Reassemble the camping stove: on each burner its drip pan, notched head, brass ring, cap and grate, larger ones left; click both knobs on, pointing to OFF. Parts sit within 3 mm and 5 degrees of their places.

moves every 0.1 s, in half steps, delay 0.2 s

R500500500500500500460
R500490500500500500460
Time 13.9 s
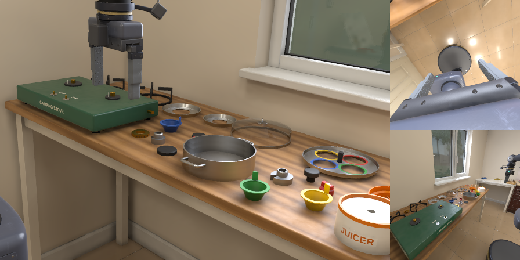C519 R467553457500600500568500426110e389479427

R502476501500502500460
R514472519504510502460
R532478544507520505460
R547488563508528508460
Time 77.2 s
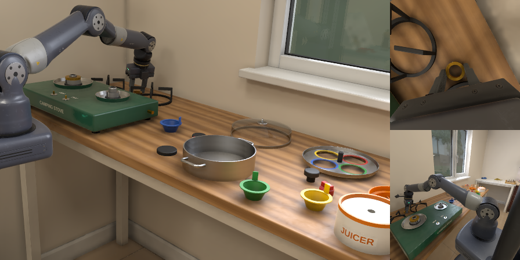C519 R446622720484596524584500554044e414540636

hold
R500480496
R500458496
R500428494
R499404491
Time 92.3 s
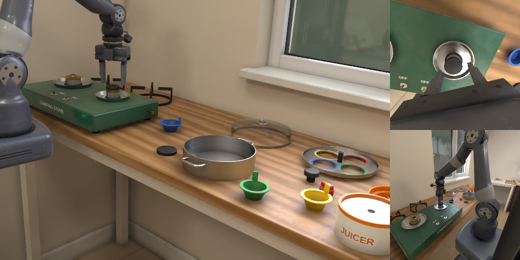C519 R437592633501600500598499480066e390483584

R556504417499492502500
R558512414500492500500
R557516416501492498500
R558518414500492500500
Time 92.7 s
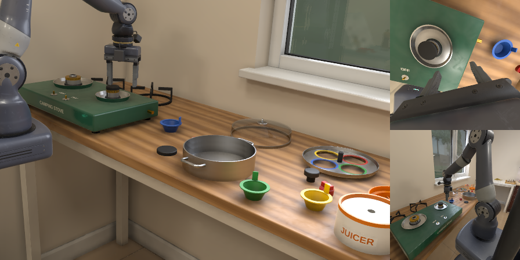C519 R448590616499600500599501486073e391482577

R556520413498492499500
R557520416498492499500
R557520416498492499500
R557522416500492500500
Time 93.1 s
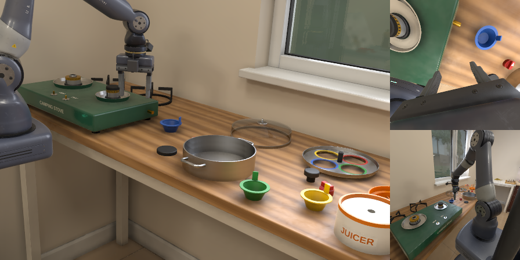C519 R462595595499600500600501493073e400484572

R555524417500492500500
R556524417499492497500
R556526417499492497500
R556530417498492499500
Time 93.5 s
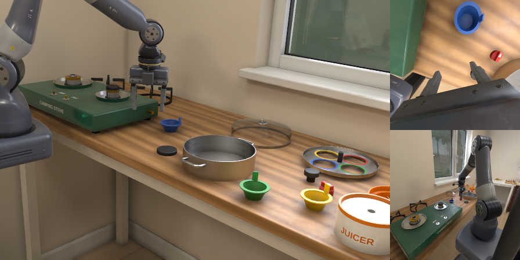C519 R473599579499600501600501498073e407487569

R551536426498492499500
R542542435500494500500
R528542455500496500500
R513534479
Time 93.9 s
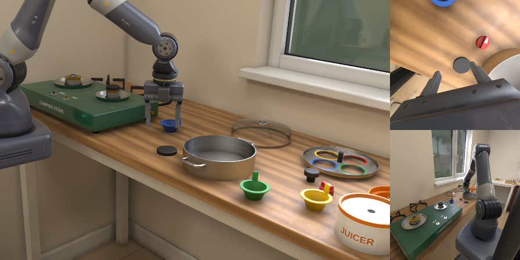C519 R486608560499600501600501505073e422494561

R502520496
R497508501
R497502501
hold
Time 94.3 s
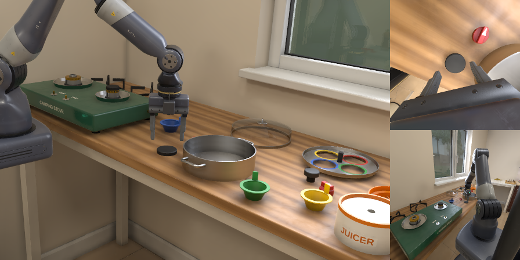C519 R488613557499600500600501506073e425497560

hold
hold
hold
R497498501
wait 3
R500510500
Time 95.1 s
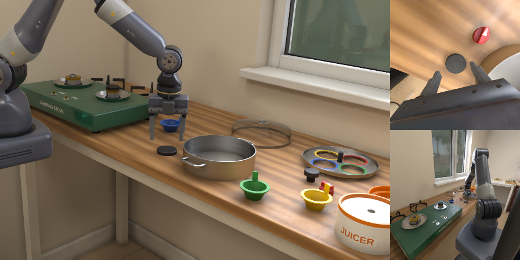C519 R487613558499600500600501505073e425497560

R503522499
R503532499
R500534500
R498530499
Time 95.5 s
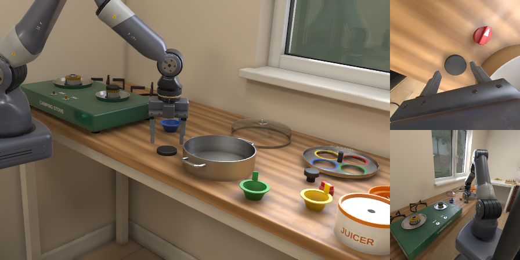C519 R488618558499600500600501505073e428499560

R500520500499500497500
R500510500
hold
hold
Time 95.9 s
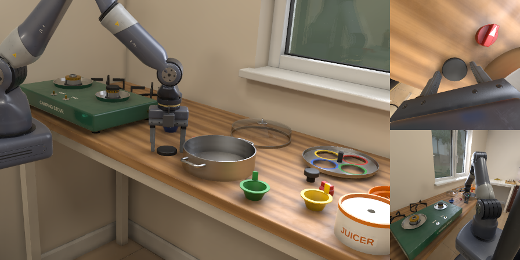C519 R488623558500600500600500505073e430501560

R498498499500500500474
hold
hold
hold
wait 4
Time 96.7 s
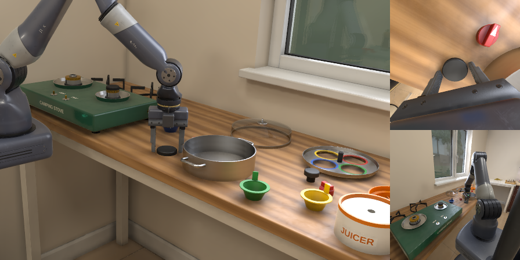C519 R488623558500600500600500505059e430501560

hold
hold
R500484500
R497464503
R488438512
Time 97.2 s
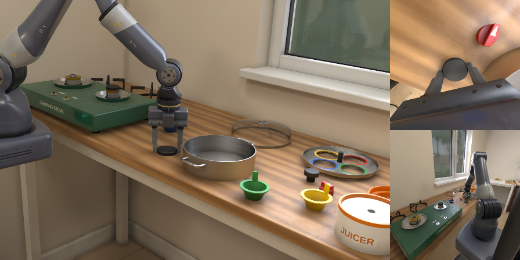C519 R488622558500600500600500505059e430501560

R481418525
R467418542
R452432558
R444444570
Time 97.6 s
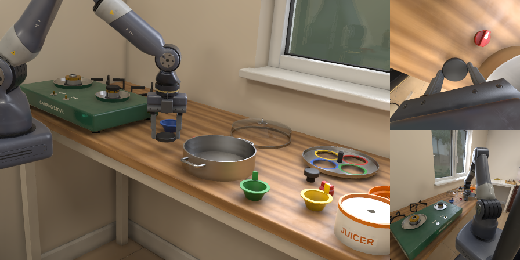C519 R485608562501600500600500505059e419493563

R440458575
R439470578
R438476580
R438480580
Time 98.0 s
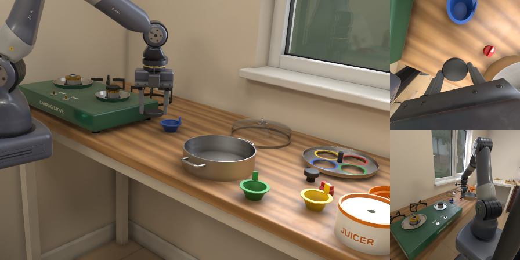C519 R473597577500600499600500505059e405485568

R435484581
R435486581
R435486581
R437486582
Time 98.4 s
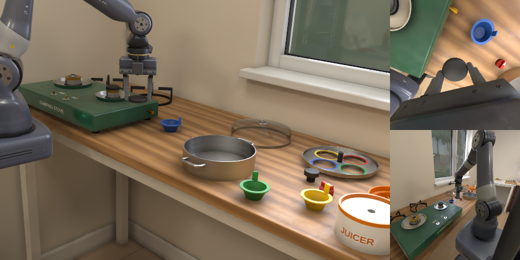C519 R461594593500600499600500505059e397483571

R436486584
R437488582
R437486582
R437486582
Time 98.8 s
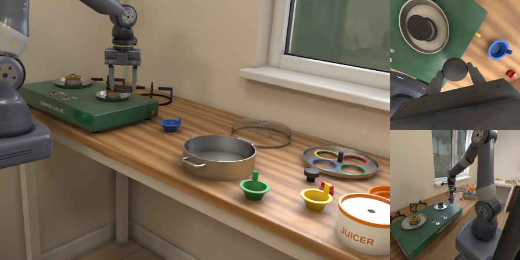C519 R447591611500600499600500505059e389481575

R437486582
R437486582
R439486583
R439488583
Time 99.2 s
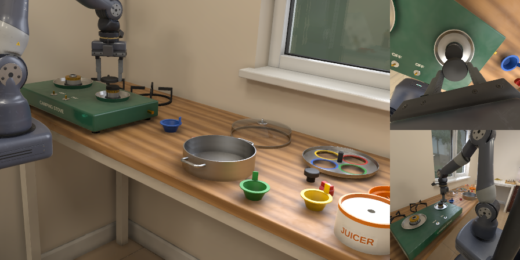C519 R432588630501600499600500505059e385481578

R437488582
R437488582
R439488583
R436492584
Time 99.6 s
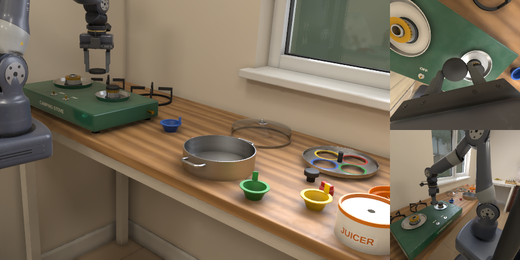C519 R418585648500600499600500505059e383482585

R438498580
R443506574
R454512563
R470518541
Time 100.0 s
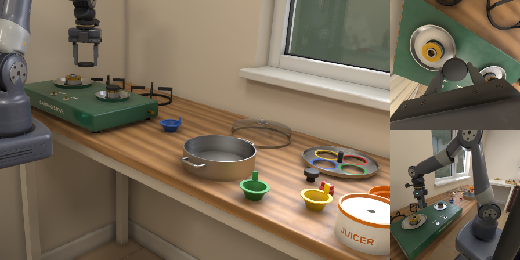C519 R404584666500600499600500505059e381485595

R485518520
R496510505
R500502500
hold
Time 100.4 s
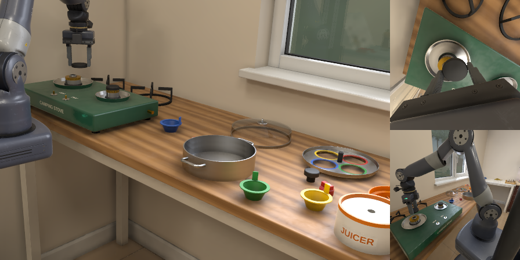C519 R397588677500600499600500505059e380489604

hold
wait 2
R502496494
hold
hold
